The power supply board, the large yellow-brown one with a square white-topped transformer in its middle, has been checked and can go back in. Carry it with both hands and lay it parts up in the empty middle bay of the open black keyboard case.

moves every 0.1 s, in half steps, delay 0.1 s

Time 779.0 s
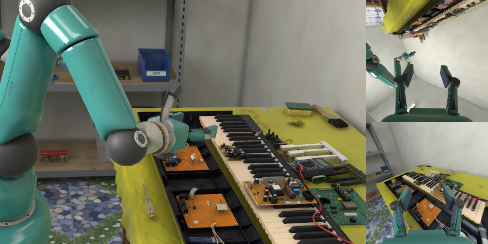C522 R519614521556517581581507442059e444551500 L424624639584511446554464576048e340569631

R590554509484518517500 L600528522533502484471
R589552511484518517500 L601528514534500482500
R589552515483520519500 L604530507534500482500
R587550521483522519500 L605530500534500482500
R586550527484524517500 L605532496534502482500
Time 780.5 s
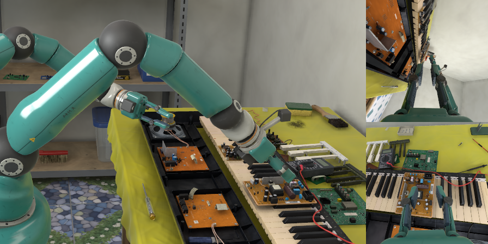C522 R571649554568571521527504404043e477569515 L501651624586518452526404511019e395602627

R496506538492514508500 L538518469516500494500
R495502526494508504500 L525510478511500496500
R495500515497504501500 L513504486506500496500
R497498507499502502500 L506502492
R499498502499502502500
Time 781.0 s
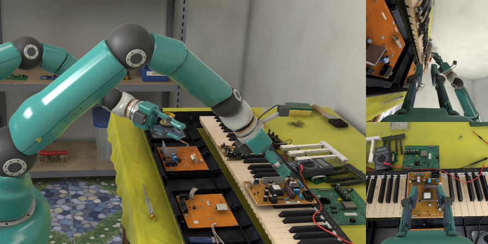C522 R570651560566574513519500402043e479571521 L507655618587519454523403502019e400606623

L501496498
hold
hold
hold
hold
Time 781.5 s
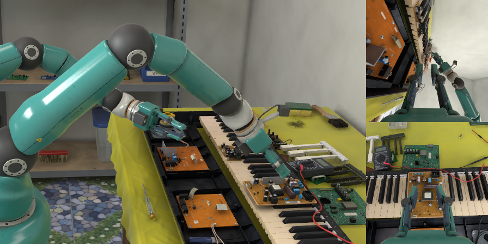C522 R570651561565575512518500402043e479571521 L508655618587519454523403502019e400606623

R498496499
R499494497 L498494499
hold
R499496497
hold
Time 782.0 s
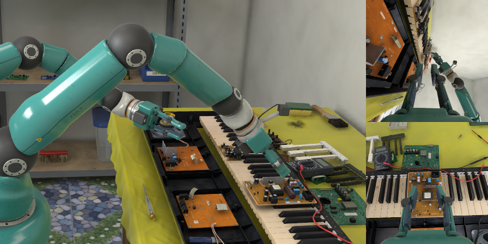C522 R570651560565575512518500402043e479571521 L508655618587519454523403502019e400605623

hold
R502516501
R504534502501500498500
R504548500
R503548499500500500495
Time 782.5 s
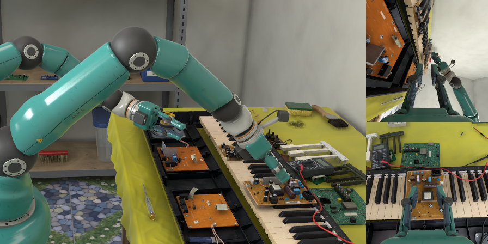C522 R571657561566574513519500402043e482574522 L508655618587519454523403502019e400605623

R501540498
R500528500
R496514505
R489504510501498498500
R479498523
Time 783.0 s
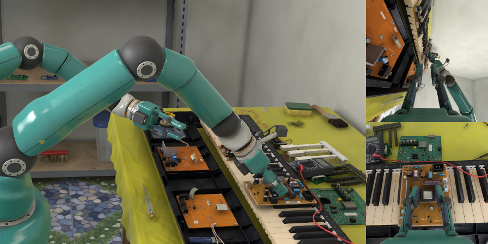C522 R570664562566574513519500402038e484577523 L508655618587519454523403502019e400605623

R470498537500496500500
R461498548500496496500
R453500556501498492500
R448502558504500482500
R447506560505500474500
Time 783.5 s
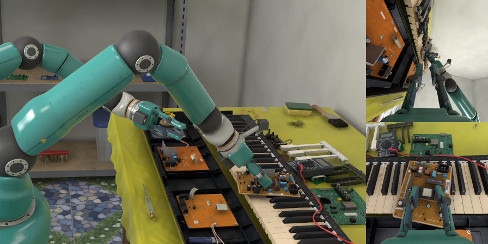C522 R560665575571569514521499402038e482575529 L508655618587519454523403502019e400605623

R449506565506498476500
R452506564505500485500
R460504552
R470502539
R481500524
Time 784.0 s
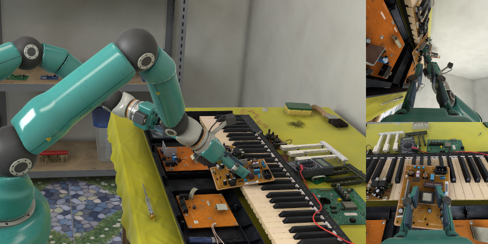C522 R549667589579559516521499402038e480577540 L508655618587519454523403502019e400605623

R487498514
R495498507
hold
R500498500
hold
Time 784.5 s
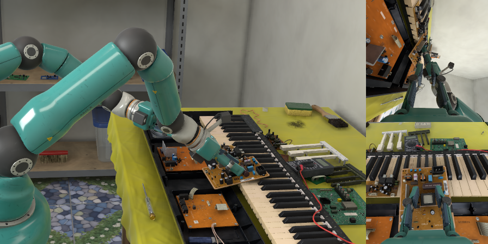C522 R547667592579559516521499402038e480577541 L508655618587519454523403502019e400605623

hold
R499498497500496500500
R500498496500492500462
hold
hold
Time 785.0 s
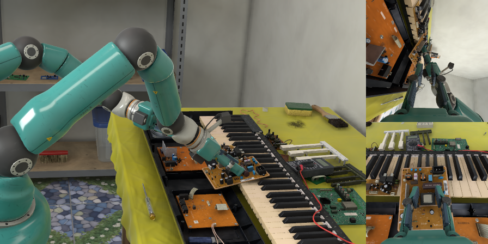C522 R547667591578559519524499403037e480577540 L508655618587519454523403502019e400605623

hold
hold
hold
R500498500499500502500
R500496500499500508500
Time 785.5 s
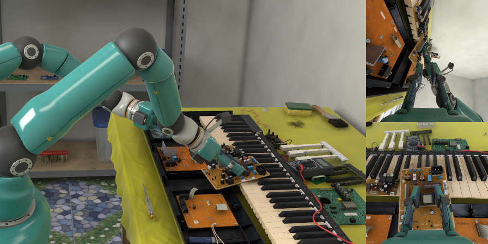C522 R547667591578560519524499403034e480577540 L508655618587519454523403502019e400605623

R497494501497502516500
R495488502495506526500
R491482505494508533500
R490476509494510534500
R487476510494510533500
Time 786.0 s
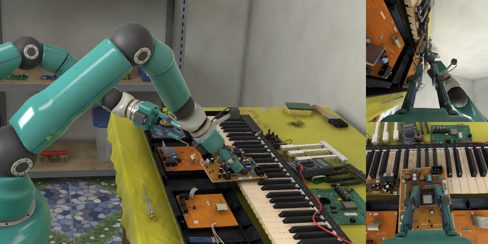C522 R546664592563576512519500402034e478574539 L508655618587519454523403502019e400605623

R485480509495510531500
R486484507496510524500
R489490506497506516500
R493494501499504508500
R496498498500502504500
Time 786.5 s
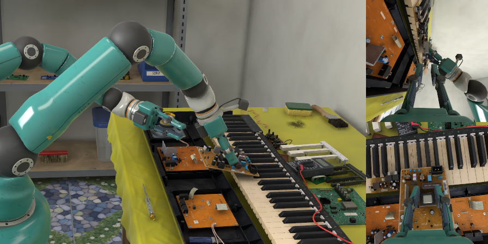C522 R543661594549587506512500401034e477574541 L508655618587519454523403502019e400605623

hold
hold
hold
L510508487
L522520475503500499500
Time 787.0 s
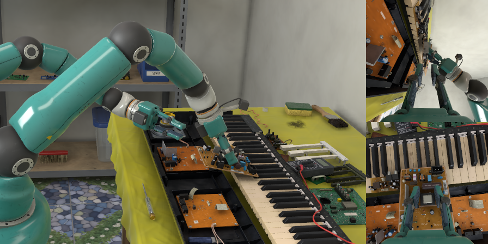C522 R543661594548587506511500401034e477574541 L508655618587519454523403502019e401606623

L535526465
L541524466
L542516468
L537508475498498499481
L524502484
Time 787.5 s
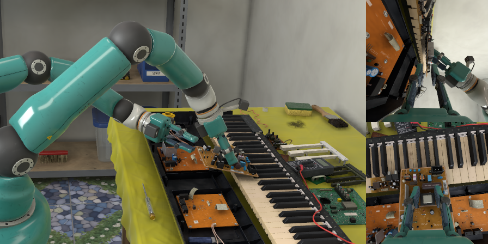C522 R543661594548587506512500401034e477574541 L518661609587519454522402502019e408615616

L511500494
L503498499
L501498498
hold
hold
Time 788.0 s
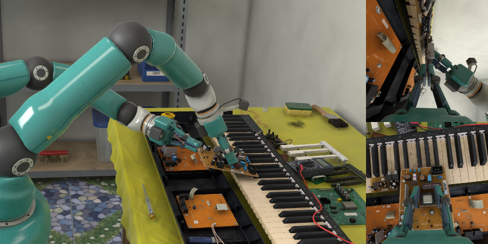C522 R543661594548587506512500401034e477574541 L520661609587519454522402502002e409617615

hold
hold
R496488498499500502500 L496488498
R491480496498500504500 L491480496501500503500
R475478493499498508500 L475474491499500506500
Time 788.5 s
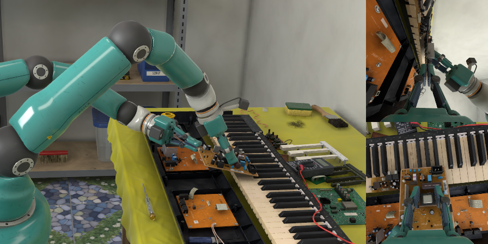C522 R543659594547588506512500401034e477573541 L519660608587519454523403502002e408614615

R461480489498498510500 L460474487499498508500
R448486488497496512500 L446478485498496510500
R443494486496496514500 L442486483499496513500
R448506490494496513500 L447500487499498513500
R459518495495498511500 L458512492498498510500
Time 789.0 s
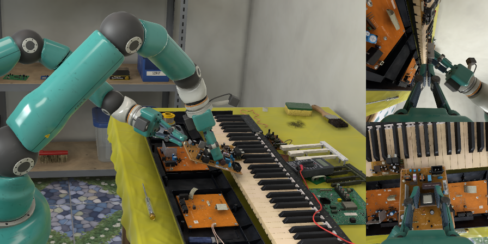C522 R530658591538592505515499401034e473568537 L506656605586527457532406505002e401597617

R474528499497498507500 L474524499499498508500
R488534503498500505500 L488530503500500504500
R494532504498500504500 L496532505
R498526504 L498526504
R498516499 L498516499
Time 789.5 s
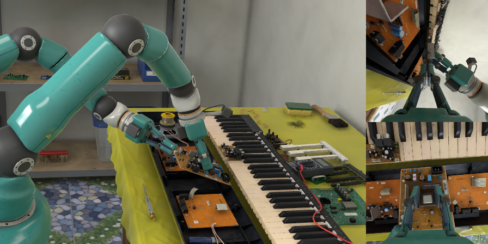C522 R527666592534594504516499401034e474571540 L503664606585530457536407507002e400599619

R499508497 L499508497500500500510
L498502499500500500508
hold
hold
hold
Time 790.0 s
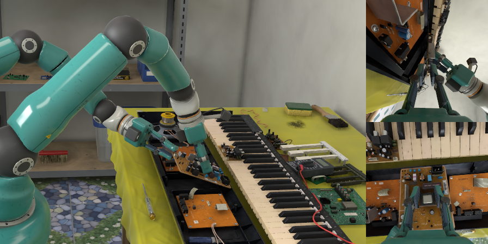C522 R527667592535594504516498401034e475571540 L503665606585530457536407507014e401600619

L489494504
R498502499500500500500 L475488511
R496504498502500496500 L461480518
R495508498501500492500 L453474523500500500510
R493512497502500486500 L447466525
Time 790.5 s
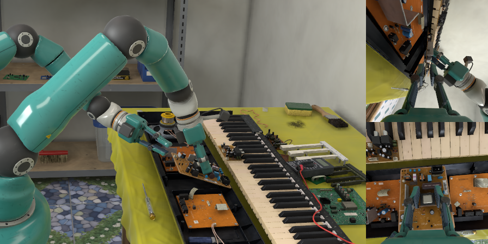C522 R526668592539592505516499401034e474571540 L495662610585530457536407507014e395595623

R489516495503500479500 L447462525500500500529
R487518494504500476500 L454460521
R488516497506500476500 L461462518
R490514498504500480500 L470468513
R492512499505500483500 L479474508
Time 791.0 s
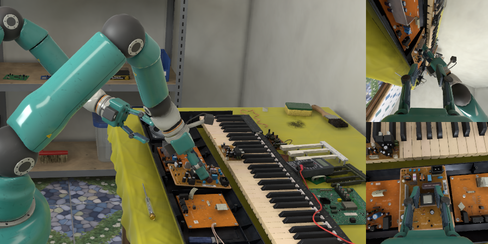C522 R524672592559581508515499401034e474571542 L484653615585530457536407507043e385585626

R495508498504500486500 L487482505
R496504498503500493500 L492488503
hold
hold
hold
hold
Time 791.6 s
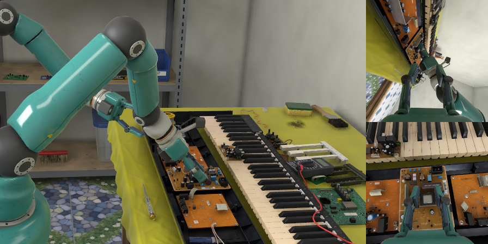C522 R523674592565576510516499401034e474572544 L482651616585530457536407507043e383583626

R498498499501500498510
hold
hold
hold
hold
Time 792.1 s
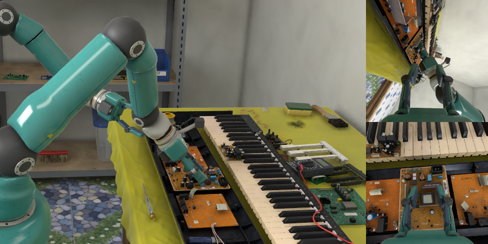C522 R523674592565575510516500401045e474572544 L482651616585530457536407507043e383583626

hold
R500494500
R496484498
R490470498500500500508
R478452495
R469438491500500500527
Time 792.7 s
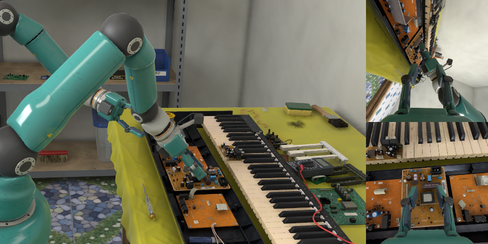C522 R521668591565575510515500401047e471568542 L482651616585530457536407507043e383583626

R463436490
R460442491
R466458492
R476474494
R488486497
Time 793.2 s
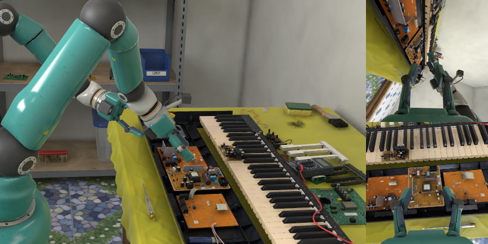C522 R512656589565575510516500401072e463560535 L482651616585530457536407507043e383583626

hold
hold
hold
hold
hold
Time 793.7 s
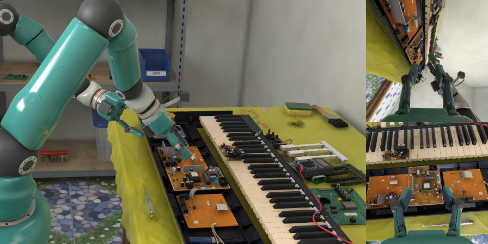C522 R512655589565575510516500401072e463560534 L482651616585530457536407507043e383583626

hold
hold
hold
hold
hold
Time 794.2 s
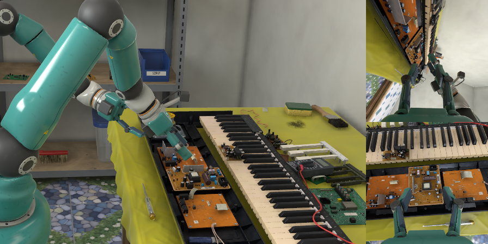C522 R512656589565575510516500401072e463560534 L482651616585530457536407507043e383583626

done
